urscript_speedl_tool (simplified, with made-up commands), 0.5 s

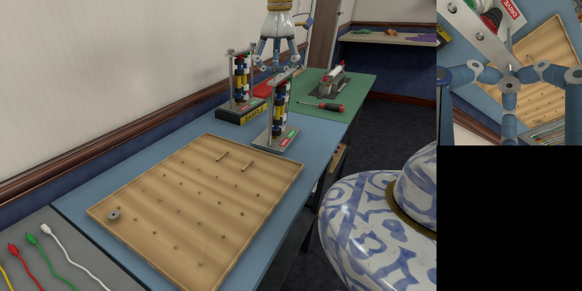R 149 190 691, 1 100 0, -23 0 -97, 20, tips 0 -19 131, 16 8 132, -15 8 132. Base. Camera 1220, -2 52 85, 100 4 0

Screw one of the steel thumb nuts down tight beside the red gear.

speedl(in_tool([0.000, 0.001, 0.023, 0.00, 0.00, 0.00]), a=5)
rq_move(246)
set_thumb([0.000, 0.000, 0.000])
set_index([0.000, 0.000, 0.000])
set_middle([0.001, -0.001, -0.002])
set_base([0.000, 0.000, 0.000])
